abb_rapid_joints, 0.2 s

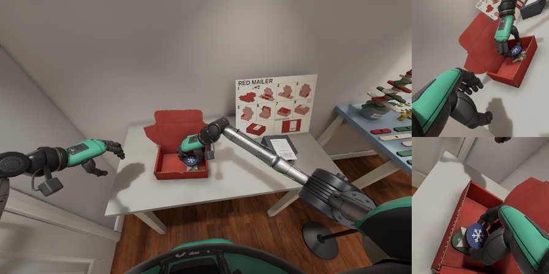R joints 36 24 -49 89 59 -64 -34, 455 -2 63, 0 -1 -100, 28 96 -1, 52, tips 15 15 124, 22 82 125, 4 82 125, -13 75 122, -27 77 109. L joints -10 32 16 125 62 -74 -31, 400 259 173, 14 -12 -98, -74 64 -18, 53, tips 15 -13 124, 21 -81 125, 4 -81 125, -13 -81 122, -27 -83 109. Torso joints 331. Base. Head -8 46. Camera 100 -11 606, 65 -10 -75, -14 -99 1
T_ROB_R: MoveAbsJ [35.6,23.8,-49.2,89.3,58.9,-63.7,-33.7], vmax, fine, tool0;
T_ROB_R: g_MoveTo 51.7;
T_ROB_R: Set_thumb [15.0,15.0,124.3];
T_ROB_R: Set_index [21.6,81.9,125.4];
T_ROB_R: Set_middle [3.7,81.6,124.8];
T_ROB_R: Set_ring [-12.8,75.4,121.9];
T_ROB_R: Set_little [-27.5,77.5,109.4];
T_ROB_L: MoveAbsJ [-9.8,31.6,15.6,125.2,62.3,-74.3,-31.3], vmax, fine, tool0;
T_ROB_L: g_MoveTo 53.0;
T_ROB_L: Set_thumb [15.2,-12.6,124.1];
T_ROB_L: Set_index [21.0,-80.5,125.3];
T_ROB_L: Set_middle [4.3,-80.7,125.2];
T_ROB_L: Set_ring [-12.7,-81.0,122.0];
T_ROB_L: Set_little [-27.4,-82.9,109.4];
Set_torso [331.4];
Set_base [0.0,0.0,0.0];
Set_head [-8.0,46.0];

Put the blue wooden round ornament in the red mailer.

T_ROB_R: MoveAbsJ [34.1,23.2,-49.6,86.4,58.8,-60.7,-36.2], vmax, fine, tool0;
T_ROB_R: g_MoveTo 37.0;
T_ROB_R: Set_thumb [16.7,31.9,122.0];
T_ROB_R: Set_index [20.6,69.1,124.1];
T_ROB_R: Set_middle [3.8,78.3,124.3];
T_ROB_R: Set_ring [-12.8,75.6,121.9];
T_ROB_R: Set_little [-27.5,77.8,109.4];
T_ROB_L: MoveAbsJ [-9.8,31.6,15.6,125.1,62.4,-74.3,-31.4], vmax, fine, tool0;
T_ROB_L: Set_thumb [15.3,-12.4,124.2];
T_ROB_L: Set_index [21.0,-80.7,125.3];
T_ROB_L: Set_middle [4.3,-80.8,125.2];
T_ROB_L: Set_ring [-12.7,-81.1,122.0];
T_ROB_L: Set_little [-27.3,-83.0,109.4];
Set_base [0.0,-0.1,0.0];
